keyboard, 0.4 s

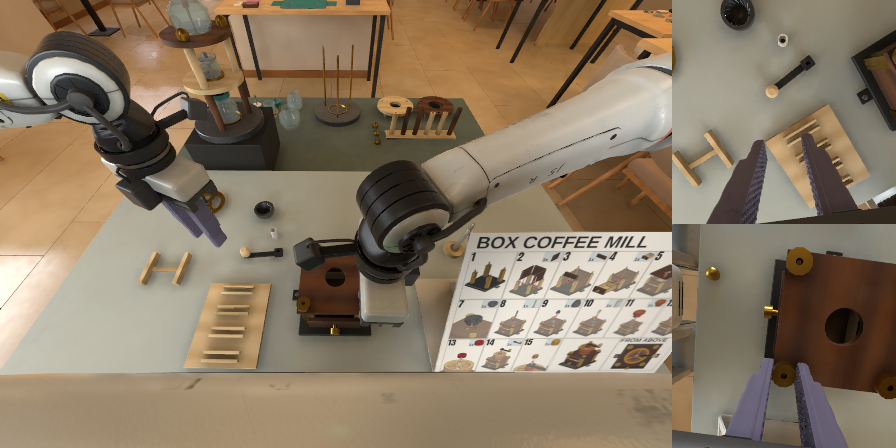R 52 413 127, -1 100 0, 3 0 100, 24. L -232 359 236, 0 100 0, 91 0 -41, 38. Base. Head 0 54. Camera 538, 0 81 58, 100 0 0

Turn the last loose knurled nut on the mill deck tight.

R> e47 x24
